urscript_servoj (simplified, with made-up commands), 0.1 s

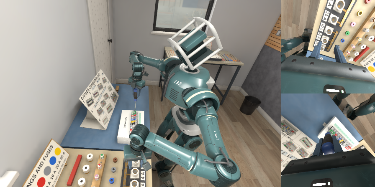R joints 90 40 -77 129 -82 100 -136, 323 -118 229, 0 0 -100, -71 70 0, 29. L joints 75 78 -68 113 -91 97 -56, 392 378 196, 2 0 -100, 100 -1 2, 42. Torso joints 453. Base. Camera 473 730 847, -17 -80 -58, -98 17 6
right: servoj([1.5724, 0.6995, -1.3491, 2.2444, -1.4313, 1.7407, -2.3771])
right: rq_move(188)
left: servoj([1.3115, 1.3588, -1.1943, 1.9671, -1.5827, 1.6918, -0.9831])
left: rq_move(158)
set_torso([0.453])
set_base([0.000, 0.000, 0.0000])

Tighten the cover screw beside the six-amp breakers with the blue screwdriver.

right: servoj([1.5680, 0.6998, -1.3545, 2.2470, -1.4410, 1.7378, -2.3717])
right: rq_move(255)
left: servoj([1.3118, 1.3573, -1.1942, 1.9656, -1.5830, 1.6927, -0.9831])
set_base([0.000, 0.000, 0.0002])
